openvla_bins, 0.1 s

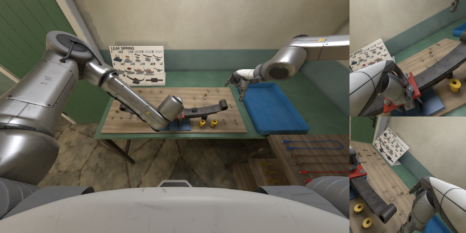R 294 -127 592, 0 57 82, -34 -77 53, 69, tips 9 -7 133, 16 109 135, 7 47 81, -11 43 71. L 31 -19 658, 16 53 83, 4 84 -54, 6, tips 17 -36 123, 18 -68 124, 7 -48 72, -11 -45 64. Base. Head 0 55. Camera 691, 0 -57 -82

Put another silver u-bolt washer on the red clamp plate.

128 128 128 128 128 128 170 128 128 128 128 128 128 128 128 128 128 128 128 128 130 131 128 128 128 0 128 128 128 128 128 128 128 128 128 128 128 128 128 128 128 128 128
